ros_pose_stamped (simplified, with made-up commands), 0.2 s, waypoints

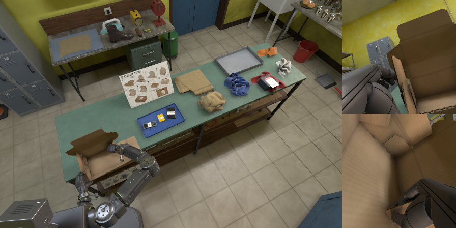R 537 -187 840, 33 8 -94, 30 93 19, 0, tips 12 35 102, 18 43 105, 3 45 105, -10 47 101, -23 49 91. L 369 -10 893, 77 -16 -62, -62 -41 -66, 81, tips 12 11 103, 17 -91 103, 4 -90 106, -11 -90 102, -23 -88 85. Base. Camera -70 -502 2177, 51 -12 -85, -25 -97 -1
right_pose: {position: {x: 0.5374, y: -0.1871, z: 0.8398}, orientation: {x: 0.167, y: 0.971, z: 0.069, w: 0.156}}
right_gripper: {position: 0.0000}
right_thumb: {thumb_x: 0.0118, thumb_y: 0.0347, thumb_z: 0.1019}
right_index: {index_x: 0.0182, index_y: 0.0434, index_z: 0.1052}
right_middle: {middle_x: 0.0030, middle_y: 0.0447, middle_z: 0.1048}
right_ring: {ring_x: -0.0099, ring_y: 0.0472, ring_z: 0.1006}
right_little: {little_x: -0.0232, little_y: 0.0490, little_z: 0.0909}
left_pose: {position: {x: 0.3687, y: -0.0096, z: 0.8927}, orientation: {x: -0.739, y: 0.515, z: -0.399, w: 0.172}}
left_gripper: {position: 0.0806}
left_thumb: {thumb_x: 0.0124, thumb_y: 0.0107, thumb_z: 0.1032}
left_index: {index_x: 0.0172, index_y: -0.0906, index_z: 0.1033}
left_middle: {middle_x: 0.0037, middle_y: -0.0896, middle_z: 0.1056}
left_ring: {ring_x: -0.0108, ring_y: -0.0898, ring_z: 0.1024}
left_little: {little_x: -0.0232, little_y: -0.0879, little_z: 0.0855}
base: {forward: 0.0000, left: 0.0000, turn_left: 0.000}

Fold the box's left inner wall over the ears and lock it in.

right_pose: {position: {x: 0.5373, y: -0.1873, z: 0.8310}, orientation: {x: 0.166, y: 0.972, z: 0.067, w: 0.151}}
right_thumb: {thumb_x: 0.0160, thumb_y: 0.0579, thumb_z: 0.0899}
right_index: {index_x: 0.0159, index_y: 0.0269, index_z: 0.0970}
right_middle: {middle_x: 0.0038, middle_y: 0.0367, middle_z: 0.1010}
right_ring: {ring_x: -0.0097, ring_y: 0.0459, ring_z: 0.1004}
right_little: {little_x: -0.0238, little_y: 0.0486, little_z: 0.0908}
left_pose: {position: {x: 0.3850, y: -0.0130, z: 0.8965}, orientation: {x: -0.751, y: 0.515, z: -0.397, w: 0.117}}
left_thumb: {thumb_x: 0.0123, thumb_y: 0.0106, thumb_z: 0.1033}
left_index: {index_x: 0.0183, index_y: -0.0866, index_z: 0.1043}
left_middle: {middle_x: 0.0037, middle_y: -0.0897, middle_z: 0.1056}
base: {forward: -0.0001, left: 0.0000, turn_left: 0.000}
